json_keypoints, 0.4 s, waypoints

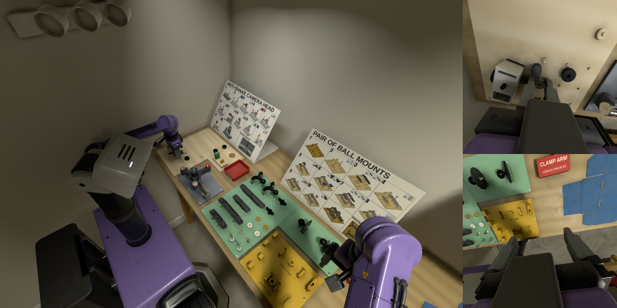R 401 -409 228, 0 0 -100, 0 -100 0, 94. L 351 456 17, 0 0 -100, 0 -100 0, 22. Base. Camera 102 -371 811, 42 57 -70, 79 -61 -2
{"right": {"points": [401.2, -409.3, 348.0, 401.2, -352.3, 228.0, 401.2, -466.3, 228.0]}, "left": {"points": [350.9, 456.0, 137.5, 350.9, 434.7, 17.4, 351.0, 477.2, 17.5]}, "base": [0.0, 0.0, 0.000]}

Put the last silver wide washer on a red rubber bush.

{"right": {"points": [401.2, -409.3, 348.0, 401.3, -352.2, 228.0, 401.3, -466.2, 228.0]}, "left": {"points": [361.4, 409.3, 185.3, 361.4, 390.1, 65.3, 361.6, 428.6, 65.3]}}
